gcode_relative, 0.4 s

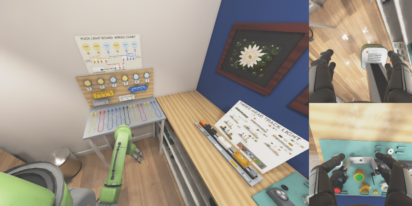R 134 -662 145, 0 -1 -100, 83 56 -1, 73, tips 18 -45 146, 18 44 147, -18 47 146, -18 -47 147. L 389 242 79, 0 0 -100, 0 -100 0, 126, tips 18 74 147, 18 -74 147, -18 -74 147, -18 74 147. Base. Camera 114 16 775, 77 17 -62, 22 -98 0

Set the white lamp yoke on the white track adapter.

T1 G91 G1 X-1.0 Y0.0 Z0.1 A0.0 B-0.1 C0.0 S73.9
T1 M100 (middle) 0.0 -1.0 -0.2
T1 M100 (ring) 0.0 1.1 0.1
T2 G91 G1 X-1.0 Y0.0 Z0.4 A0.1 B-0.2 C0.0 S126.1
M100 (base) 55.2 10.3 0.1
